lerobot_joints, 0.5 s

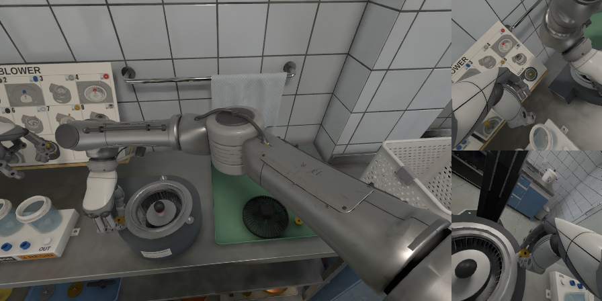R joints 88 -7 -76 57 121 -86 -93, 453 258 130, -1 0 -100, -99 16 1, 17, tips 16 34 134, 26 67 135, 7 67 135, -11 47 60. L joints 34 107 -42 129 82 -39 27, 530 437 278, 0 0 -100, -94 34 0, 40, tips 14 -22 134, 25 -79 135, 7 -79 135, -11 -43 71. Torso joints 748. Base. Camera 138 -3 662, 72 -7 -69, -9 -100 0
{"right_j1.pos": 88.4, "right_j2.pos": -7.5, "right_j3.pos": -75.8, "right_j4.pos": 57.3, "right_j5.pos": 120.6, "right_j6.pos": -85.8, "right_j7.pos": -93.3, "right_grip.pos": 16, "right_thumb_x.pos": 15.8, "right_thumb_y.pos": 33.5, "right_thumb_z.pos": 133.5, "right_index_x.pos": 25.8, "right_index_y.pos": 66.7, "right_index_z.pos": 135.0, "right_middle_x.pos": 6.6, "right_middle_y.pos": 66.5, "right_middle_z.pos": 135.0, "right_ring_x.pos": -10.7, "right_ring_y.pos": 47.0, "right_ring_z.pos": 60.3, "left_j1.pos": 33.9, "left_j2.pos": 106.8, "left_j3.pos": -41.7, "left_j4.pos": 129.2, "left_j5.pos": 81.8, "left_j6.pos": -38.7, "left_j7.pos": 26.8, "left_grip.pos": 39, "left_thumb_x.pos": 14.0, "left_thumb_y.pos": -22.4, "left_thumb_z.pos": 133.7, "left_index_x.pos": 25.2, "left_index_y.pos": -78.8, "left_index_z.pos": 135.0, "left_middle_x.pos": 6.9, "left_middle_y.pos": -78.8, "left_middle_z.pos": 135.1, "left_ring_x.pos": -11.0, "left_ring_y.pos": -43.1, "left_ring_z.pos": 71.4, "t1.pos": 748.2, "forward.pos": 0.0, "left.pos": 0.0, "turn_left.pos": 0.0}

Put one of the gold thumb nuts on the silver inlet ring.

{"right_j1.pos": 87.2, "right_j2.pos": -8.3, "right_j3.pos": -76.3, "right_j4.pos": 56.2, "right_j5.pos": 119.6, "right_j6.pos": -85.5, "right_j7.pos": -94.2, "right_grip.pos": 2, "right_thumb_x.pos": 12.8, "right_thumb_y.pos": 48.3, "right_thumb_z.pos": 128.6, "right_index_x.pos": 24.3, "right_index_y.pos": 59.7, "right_index_z.pos": 132.6, "right_middle_x.pos": 6.3, "right_middle_y.pos": 59.7, "right_middle_z.pos": 132.5, "right_ring_x.pos": -10.7, "right_ring_y.pos": 46.4, "right_ring_z.pos": 60.4, "left_j1.pos": 33.9, "left_j2.pos": 106.8, "left_j3.pos": -41.7, "left_j4.pos": 129.2, "left_j5.pos": 81.8, "left_j6.pos": -38.7, "left_j7.pos": 26.8, "left_grip.pos": 39, "left_thumb_x.pos": 14.3, "left_thumb_y.pos": -22.4, "left_thumb_z.pos": 133.6, "left_index_x.pos": 25.1, "left_index_y.pos": -78.7, "left_index_z.pos": 135.0, "left_middle_x.pos": 6.9, "left_middle_y.pos": -78.7, "left_middle_z.pos": 135.1, "left_ring_x.pos": -11.0, "left_ring_y.pos": -43.9, "left_ring_z.pos": 70.6, "t1.pos": 748.2, "forward.pos": 0.0, "left.pos": 0.0, "turn_left.pos": 0.0}
